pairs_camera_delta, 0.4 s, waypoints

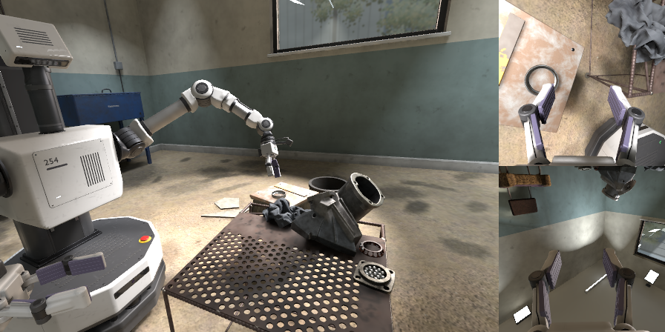R -223 155 331, 96 -14 25, -28 -27 92, 58. L 106 37 1018, 17 97 -19, -44 -10 -89, 72. Camera 814, -6 -95 -30

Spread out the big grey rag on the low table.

R: position x=+0 y=+0 z=+0 rotation rx=+0.1 ry=+0.0 rz=+0.0 | L: position x=-21 y=-12 z=-45 rotation rx=-33.8 ry=-17.1 rz=+1.4 grip=-13
